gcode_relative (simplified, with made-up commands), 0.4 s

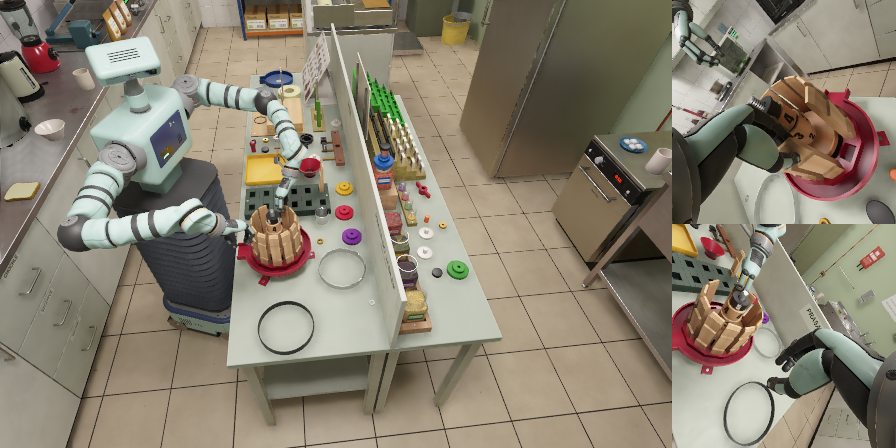R 490 -340 342, 1 0 -100, 71 71 1, 19, tips 12 24 104, 17 55 105, 3 55 105. L 510 -50 218, 1 -4 -100, 12 99 -4, 15, tips 12 -26 104, 18 -53 105, 3 -53 105. Base. Camera 937 -976 1221, -16 65 -74, 97 24 0

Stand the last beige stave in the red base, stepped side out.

T1 G91 G1 X0.4 Y-0.1 Z-0.2
T2 G91 G1 X7.8 Y37.8 Z24.8 A0.2 B-0.1 C10.7 S22.8
T2 M100 (thumb) 0.0 1.6 0.0
T2 M100 (index) 0.0 -2.3 0.0
T2 M100 (middle) 0.0 -2.2 0.0
